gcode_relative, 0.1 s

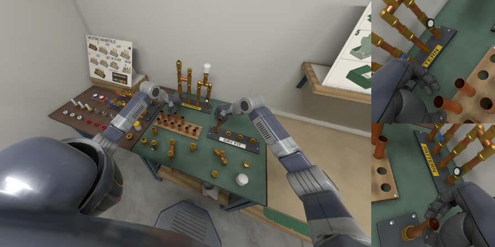R 594 21 917, -3 1 -100, 71 71 -2, 14, tips 15 32 124, 23 60 125, 5 62 125, -10 43 56, -22 42 51. L 566 282 915, 0 0 -100, -93 38 0, 31, tips 15 -24 125, 24 -70 126, 7 -70 125, -10 -40 66, -22 -39 60. Base. Head 22 51. Camera 105 29 1445, 59 24 -78, 37 -93 0

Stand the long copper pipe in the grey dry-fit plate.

T1 G91 G1 X-0.1 Y0.6 Z-1.2 A0.0 B0.0 C0.0 S0.0
T1 M100 (thumb) 0.0 2.1 -0.5
T1 M100 (middle) -0.4 -0.7 -1.1
T2 G91 G1 X0.3 Y0.4 Z-2.7 A0.0 B0.0 C0.0 S30.6
